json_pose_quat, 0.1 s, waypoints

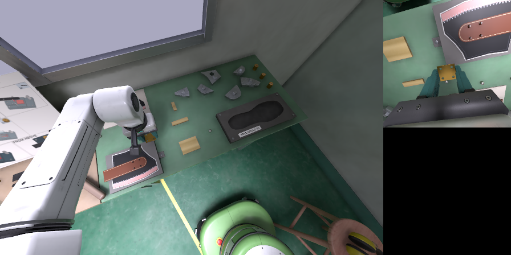R 712 265 78, 0 0 -100, 4 100 0, 40. Base. Head -22 67. Camera 496 173 552, 36 -15 -92, -38 -93 0
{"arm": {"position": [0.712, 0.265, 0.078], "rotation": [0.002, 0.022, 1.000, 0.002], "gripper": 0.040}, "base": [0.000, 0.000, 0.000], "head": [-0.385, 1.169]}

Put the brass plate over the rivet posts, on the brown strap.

{"arm": {"position": [0.660, 0.324, 0.077], "rotation": [0.001, 0.010, 1.000, 0.002], "gripper": 0.032}, "head": [-0.384, 1.168]}
